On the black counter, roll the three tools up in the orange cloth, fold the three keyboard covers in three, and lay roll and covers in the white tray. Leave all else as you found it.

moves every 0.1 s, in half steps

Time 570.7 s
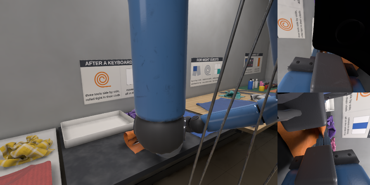C512 R528587441441531575483405526006e620530357 L503588431452531582515595473023e509533316

R496498507486500492500 L496500507486500492500
R497498510486500492500 L496498507486500492500
R497498510486500492500 L496500507486500492500
R496500507487500490500 L496502507486500492500
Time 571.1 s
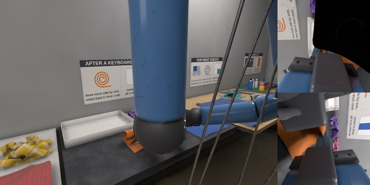C512 R527586443443542571478409536006e618530356 L503588432455543578521590463023e508533315

R494500506485500489500 L497500505484500491500
R494500506481500489500 L495502504481500489500
R495502509476500486500 L496504507478500487500
R493504508474500485500 L495504509476500486500
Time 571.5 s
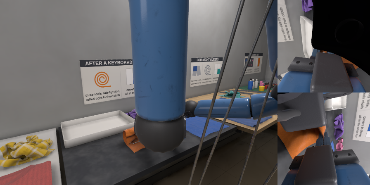C512 R526586445448556564470418548006e615531358 L502589434459557571529582451023e509533317

R493502508474500485500 L495504509474500485500
R496504507472500484500 L496504507472500484500
R496502507471500486500 L498506503472500484500
R496504507474500485500 L500506504474500485500
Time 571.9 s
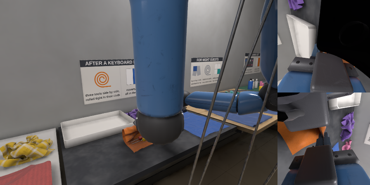C512 R525587446455574550461433564006e609532363 L501590435467575558538566435023e510532323

R496504507474500485500 L498506503474500485500
R497504505472500484500 L498506503474500485500
R498504503472500484500 L498504503474500485500
R498504503474500485500 L499504502472500484500
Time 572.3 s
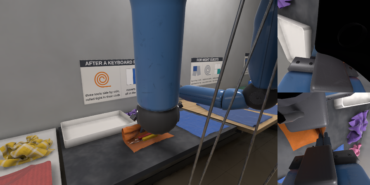C512 R524588447465587534455453575006e600533371 L500592436477588541544547424023e509531333

R498504503474500485500 L500506500471500486500
R498504503472500484500 L500506500473500487500
R499504502472500484500 L501504498474500485500
R499504502474500485500 L501504498474500485500
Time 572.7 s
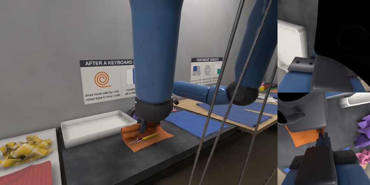C512 R523589448475596515450475583006e592532380 L501593436487597522548525416023e508528344

R499504502474500485500 L501506498474500485500
R500504500474500485500 L499506497474500485500
R500506500474500485500 L501504498474500485500
R500506500474500485500 L501504498476500486500
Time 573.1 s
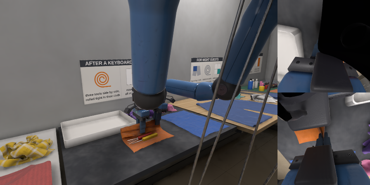C512 R523590448487599495448498586006e583528391 L501594436499600502550502413023e506523356

R500504500478500487500 L502504497478500487500
R500502500484500491500 L502504497483500490500
R500500500490500494500 L501502498490500494500
R500500500495500497500 L501500498495500497500
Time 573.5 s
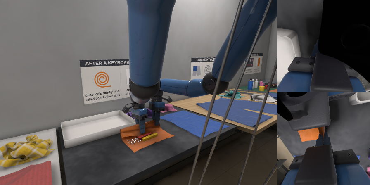C512 R523591449494598482449513585006e577525398 L501595435507599489549487414023e504518364

hold
hold
hold
hold
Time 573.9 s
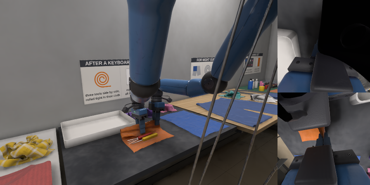C512 R523591448495598481449514585006e577525399 L501595435507599488549486414023e504518365

R499504502 L499504502
R499506502 L499506502
R499506502 L499506502
R499504502 L499504502500500500520
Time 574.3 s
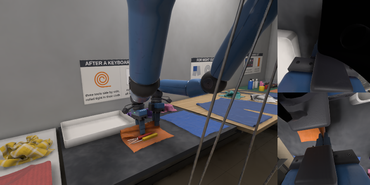C512 R523593449495598481449514585006e577524399 L501597436507599488549486414023e504517366

R499502502 L499502502
L499500502
hold
R500500500
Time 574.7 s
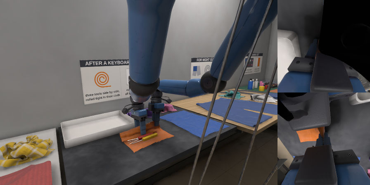C512 R523593449495598481449514585006e577524399 L501597436507599488549486414043e504517366

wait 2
R500498500 L500500500
R499498502 L499500502
hold
R499500502 L499500502
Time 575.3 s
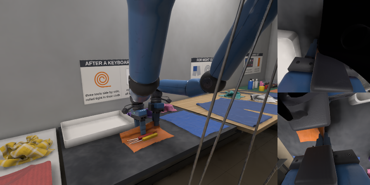C512 R523593449495598481449514585006e576524400 L501597436507599488549486414043e503517367

hold
hold
hold
R499498502500500500524 L499496502
L499492502
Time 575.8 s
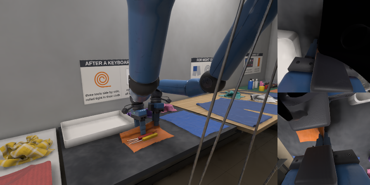C512 R522593450495598481449514585006e576524400 L500597436507599488549486414043e503516367

R498496503 L498488503
R497496505 L497486505
R496494507501500498500 L496480507
R495494509503500499500 L495478509502500501500
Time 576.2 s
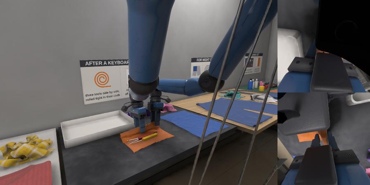C512 R522592451495598481449514585030e575523401 L500594438507599488549486414043e503516367

R493494512505500499500 L493480512503500502500
R492496514508500498500 L490484513505500503500
R490498517512500495500 L490484517509500505500
R488498521516502496500 L489486519510500506500
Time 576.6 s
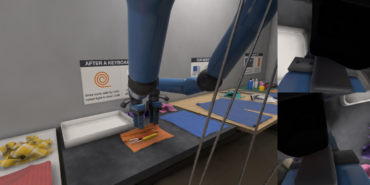C512 R520591454497599487449509586030e574522402 L498590441505600492549491414043e503516367

R487494522515502497500 L489488519509500505500
R488492521514500496500 L488488516509500505500
R491490520511500497500 L486486515507500504500
R495488516508500498500 L486488513505500503500
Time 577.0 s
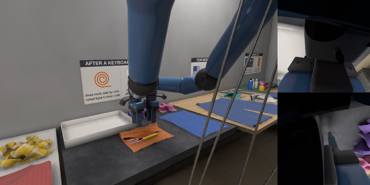C512 R517590459500600498450502587030e571521402 L495587445501600499550498413043e503517367

R499484513 L487486511
R500480512 L487484506
R500478512 L485484505
R501478510 L485486505
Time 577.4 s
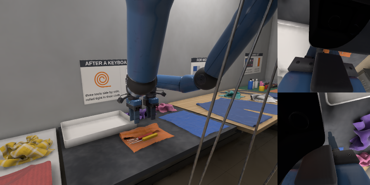C512 R517586462500600500450500587030e571521403 L492584447501600500550500413043e502516368

R501480510 L487488506
R500484507 L490488506
R501488505 L492492502
R501492503 L496496500
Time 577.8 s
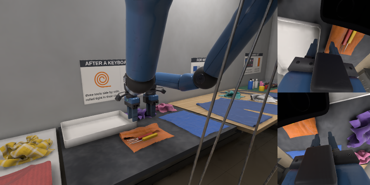C512 R517582464500600500450500587030e571520404 L489582448501600500550500413043e501515369

hold
R500500500 L500498500
hold
hold
R501500494502500501497 L499500495503500502508
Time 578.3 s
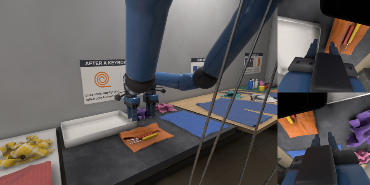C512 R517582464500600500450500587030e570520404 L489581448501600500550500413043e500515369

R500502484 L498500487507500504500
R501504470502500501500 L496502479512500507500
R500504461503500502497 L494502471517500510500
R500506449505500503500 L492504463521498512500
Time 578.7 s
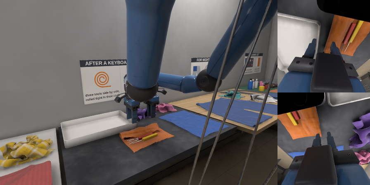C512 R518583460499600501450499587024e573523399 L488582445496600507549508413051e502521359

R498508443505500503500 L491504460524498514500
R499510442505500503500 L492504458523500516500
R499510442505500503500 L492504458523500516500
R499510442505500503500 L490502457526500515500
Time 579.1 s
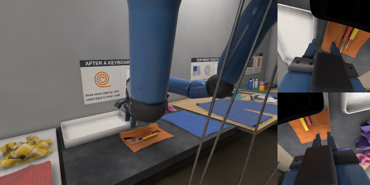C512 R517585445497600506450493586024e579528389 L486583434484595527548531418051e505529340

R499510442503500502500 L490502457526500515500
R499510442503500502500 L490502457524500514500
R499510442505500503500 L490502457524500514500
R499510442505500503500 L492502458526500515500
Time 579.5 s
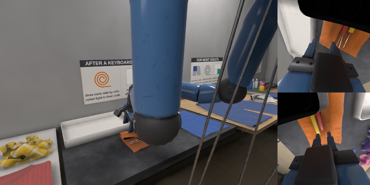C512 R517587432495599510450489586024e585531381 L484583425474586544543551426051e508533319

R500508444505500503500 L492500458526500515500
R500508449 L493498461522500513500
R500506456502500504500 L494500466519500511500
R499506469 L495502476514500508500
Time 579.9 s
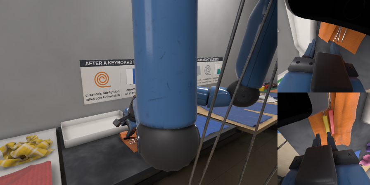C512 R517589421493599513451485586024e591532375 L482583416466574558537567436051e510532303

R498504483502500501500 L498500487509500505500
R500502493
hold
hold
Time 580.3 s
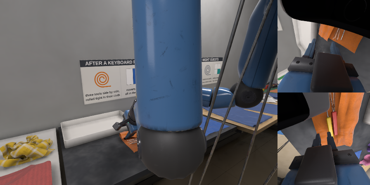C512 R517589419492599514451484586024e592532374 L482583415465571561536571439051e510532300

hold
L496506502
L493512505500500500494
L490520510
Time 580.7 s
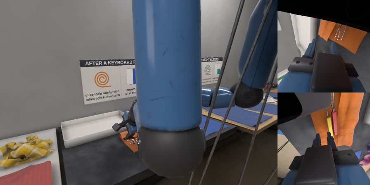C512 R517589419492599514451484586024e592532374 L481584415465571561536571439051e510532301

L487524514
L487526514500500500496
L488524512
L491518511
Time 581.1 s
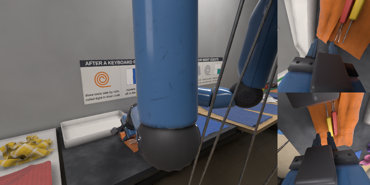C512 R517589419492599514451484586024e592532374 L478590418465571561536571439040e510532305

L492512509
L493514508
L499504502
hold
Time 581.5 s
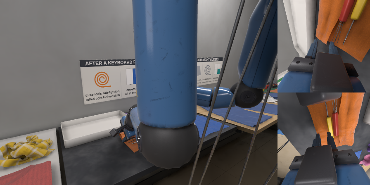C512 R517589419492599514451484586024e592532374 L478591419465571561536570439040e510532306

hold
hold
hold
R500500500500500500497 L501496498
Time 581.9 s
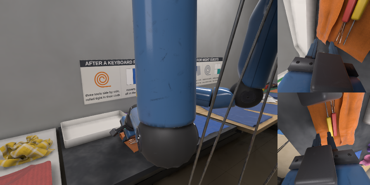C512 R517589419492599514451484586024e592532374 L478591419465571561536571439040e510532306

R498502499502500501500 L501492494
R497506501503500502500 L502488489
R496508500505500503500 L504486486
R496508500505500503497 L503482483
